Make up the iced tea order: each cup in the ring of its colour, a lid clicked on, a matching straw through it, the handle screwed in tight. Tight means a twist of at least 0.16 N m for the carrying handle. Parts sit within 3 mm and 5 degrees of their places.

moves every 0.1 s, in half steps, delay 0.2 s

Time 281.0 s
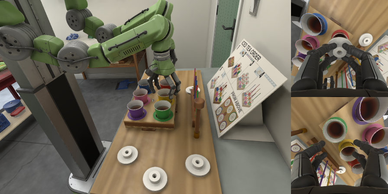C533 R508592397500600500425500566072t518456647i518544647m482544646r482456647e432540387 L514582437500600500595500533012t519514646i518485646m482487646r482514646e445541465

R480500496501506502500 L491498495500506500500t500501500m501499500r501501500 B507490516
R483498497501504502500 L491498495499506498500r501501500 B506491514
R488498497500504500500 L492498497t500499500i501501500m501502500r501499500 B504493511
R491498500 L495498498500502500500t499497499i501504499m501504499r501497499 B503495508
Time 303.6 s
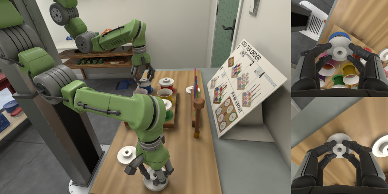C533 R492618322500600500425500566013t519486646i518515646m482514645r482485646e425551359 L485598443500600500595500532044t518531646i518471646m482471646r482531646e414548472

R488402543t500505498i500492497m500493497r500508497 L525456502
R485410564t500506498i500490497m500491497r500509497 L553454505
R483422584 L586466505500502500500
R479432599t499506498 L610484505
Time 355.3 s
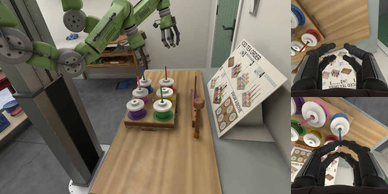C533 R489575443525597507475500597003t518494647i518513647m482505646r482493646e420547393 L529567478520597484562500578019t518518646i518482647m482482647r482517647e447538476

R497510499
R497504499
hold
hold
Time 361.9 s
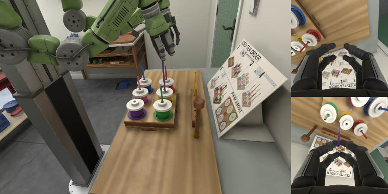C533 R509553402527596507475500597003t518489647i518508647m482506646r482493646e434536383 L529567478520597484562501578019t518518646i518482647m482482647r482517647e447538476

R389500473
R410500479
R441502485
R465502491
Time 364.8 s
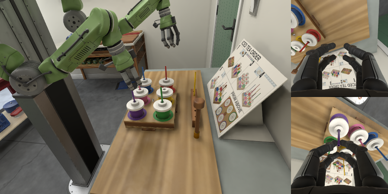C533 R479579395525597507475500597003t518489647i518508647m482506646r482493646e395549373 L529567478520597484562500578019t518518646i518482647m482482647r482517647e447538476

hold
hold
Ri500496499m500497499r500503499 L503498483
Rt500501500i500499500m500499500r500501500 L510498463
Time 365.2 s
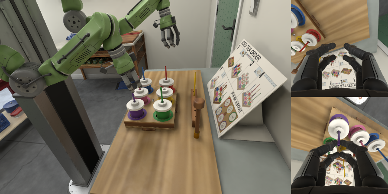C533 R479580395525597507475500597003t518489647i518508647m482506646r482493646e394550373 L529567478520597484562500578019t518518646i518482647m482482647r482517647e447538476

Rt500499500i500501500m500501500r500499500 L521500434
Rt500498500m500501500r500499500 L529500408
Rt500498500i500502500m500502500r500498500 L535500392501502497500
R499500498t500497500i500503500m500503500r500497500 L537502387
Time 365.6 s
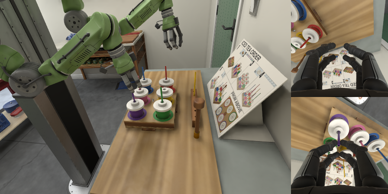C533 R479580395525597507475500597005t518488647i518509648m482507647r482492647e394550373 L532567469520597484562500578019t518518646i518482647m482482647r482517647e449538474

Rt500495500i500507500m500507500r500493500 L536504385
Rt500491499i500511499m500512500r500488500 L536508385
R498496501t500487499i500515499m500516500r500484500 L536512385
R498490501t500484499i500517499m500519500r500482500 L535516388499502498500
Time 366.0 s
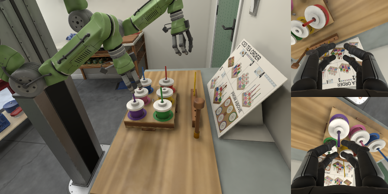C533 R479581395525597507475500597014t518483647i518514648m482512647r482488647e394550373 L541568445520597484563500578019t518518646i518482647m482482647r482517647e456537466

R497476499t500489500i500513500 L532526400
R501466497500498500500t500495500i500508500r500492500 L527536418
R518462487498488501500 L515546450
R541464475498476505500 L505550476
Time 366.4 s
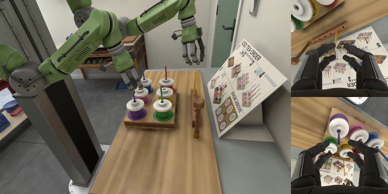C533 R479577395525597507474500597048t518467647i518531647m482531647r482469647e395549373 L548573422519597485563500577019t518518646i518482647m482482647r482517647e464534456

R571474459497458508500m500501500 L500540496497500499500
R595486448493442510500 L500526500
R603494442492430510500 L501512502
R601498441490426511500
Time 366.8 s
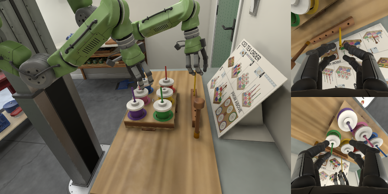C533 R490571388519598510453500588050t518467647i518533647m482533647r482467647e406544375 L550582417520597484564500577019t518518646i518482647m482482647r482517647e466535453

R598498440488424508500
R596496441486424504500
R597496443484428503500
R598498445486432502500 L496498502
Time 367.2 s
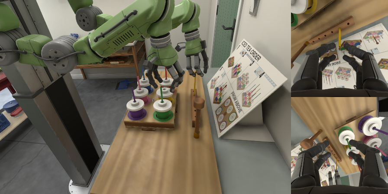C533 R512571376505599510414499552050t518467647i518533647m482533647r482467647e431532373 L550583417520597484564500577019t518518646i518482647m482482647r482517647e465536453

R586502452488446499500
R566508461490464498500
R540512477494478496500
R519512489496488495500
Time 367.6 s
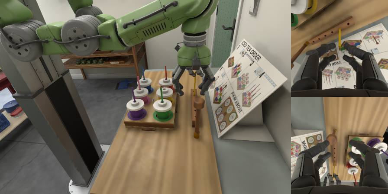C533 R531572365499600502401499510050t518467647i518533647m482533647r482467647e453520370 L550583417520597484564500577019t518518646i518482647m482482647r482517647e465536453

R505508498
hold
hold
hold
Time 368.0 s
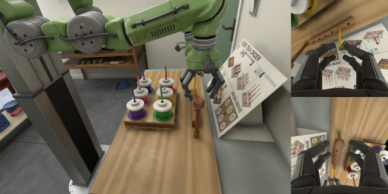C533 R535574362500600500400500502050t518467647i518533647m482533647r482467647e458518369 L550583417520597484564500577019t518518646i518482647m482482647r482517647e465536453

hold
hold
hold
hold
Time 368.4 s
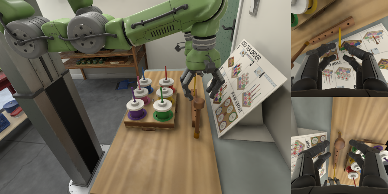C533 R535574362500600500400500503050t518467647i518533647m482533647r482467647e458519369 L550583417520597484564500577019t518518646i518482647m482482647r482517647e465536453

hold
hold
R496498502
hold
L496498502
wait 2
R496512502t500503500i500497500m500497500r500503500 L498502501t500498500i500503500m500503500r500497500
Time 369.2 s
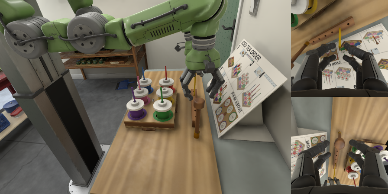C533 R535574362500600500400500503050t518467647i518533647m482533647r482467647e458519369 L550583418520597484564500577019t518518646i518482647m482482647r482517647e465536453

R496526502t500505500i500495500m500495500r500505500 L496504502t500495500i500505500m500506500r500495500
R496536502t500505500i500495500m500495500r500505500 L496504502i500505500
R498536501t500505500i500495500m500495500r500505500 L498504501t500495500i500505500m500506500r500495500
R498530501t500505500i500494500m500495500r500505500 L498502501t500495500i500505500m500506500r500495500
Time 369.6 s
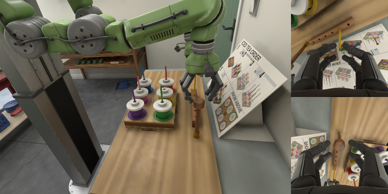C533 R535578363500600500400500503043t518470647i518530647m482530647r482470647e457520369 L550584418520597484564500577013t518515646i518485647m482486647r482514647e465536453

R498522501t500505500i500494500m500495500r500505500 Lt500495500i500505500m500506500r500495500
R496512502t500505500i500494500m500495500r500505500 Lt500495500i500505500m500506500r500495500
R496504502t500505500i500494500m500495500r500505500 Lt500501500i500501500r500495500
Rt500505500i500494500m500495500r500505500 Lt500497498i500506497m500504497r500497498
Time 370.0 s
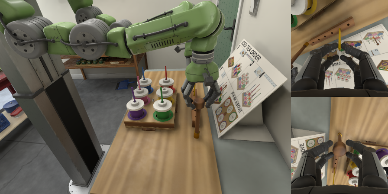C533 R535584363500600500400500503031t518477647i518523647m482524647r482476647e457523369 L550585418520597484564500577004t518510647i518489647m482493647r482509647e465536454

Rt500505500i500494500m500495500r500505500 Lm500504497r500497498
Rt500505500i500494500m500495500r500505500 Lt500495499i500506498m500505498r500496498
Rt500505500i500497500m500494500r500502500 L498496501
Rt500502499i500495498m500495498r500505498 L498482501
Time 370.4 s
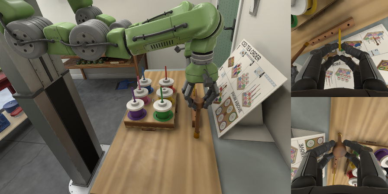C533 R535584363500600500400500503018t518483647i518517647m482519647r482481647e457524369 L550585418520597484564500577003t518510647i518491647m482494646r482507646e465536454

Rr500506498 L496462502t500496498
L496430500
Rt500502499r500504499 L493408499
Ri500497499 L476396495
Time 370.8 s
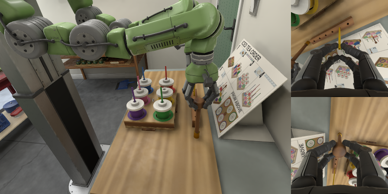C533 R535584363500600500400500503016t519483646i518515647m482517647r482482647e457524369 L550580418520597484564500577003t518509647i518490647m482495647r482508647e465535453

L455400492
R496498500 L428418486
L409442482
L393464478
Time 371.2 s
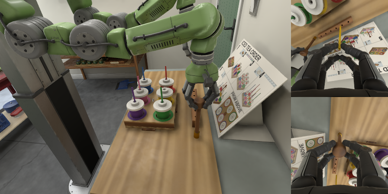C533 R535584363500600500400500503016t519484646i518515647m482517646r482482647e457524369 L544559417521596483563500577003t518509647i518490647m482495647r482508647e464529453

Re504496500 L388480476e434510504
L401490479
L423498484
L449502490
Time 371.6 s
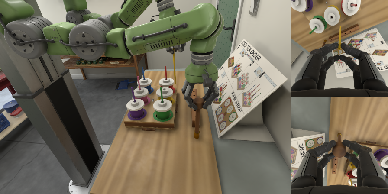C533 R535584363500600500400500503016t519484646i518515647m482517646r482482647e457523369 L522552412521596483563499577003t518509647i518490647m482495647r482508647e451529453

L469502494
L483500497
hold
hold
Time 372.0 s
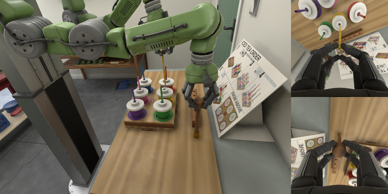C533 R535584363500600500400500503016t519484646i518515647m482517646r482482647e457523369 L513552410521596484563500577003t518509647i518490647m482495647r482508647e443530455

hold
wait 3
L496502502
L496506500
L493512499
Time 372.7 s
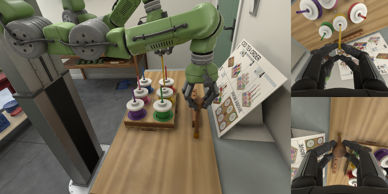C533 R535584363500600500400500503016t519484646i518515647m482517646r482482647e457523369 L512552410520597484564500577003t518509647i518490647m482495647r482508647e442530455

Rm500497499r500505498 L493514499
L496518500
L498518501
L499524503
